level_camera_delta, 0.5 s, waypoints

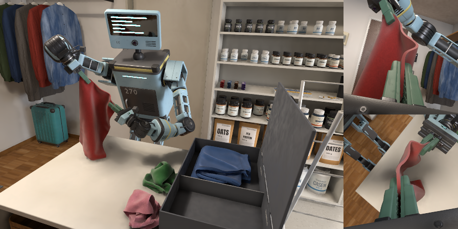R -413 247 1115, 51 82 27, 51 -3 -86, 3. L -300 365 1109, -81 -50 31, 37 -1 93, 4. Base. Camera 1467, 1 35 94, 100 -4 0

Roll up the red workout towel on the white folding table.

R488510496503534480497 L504490482496498490502 B500500500
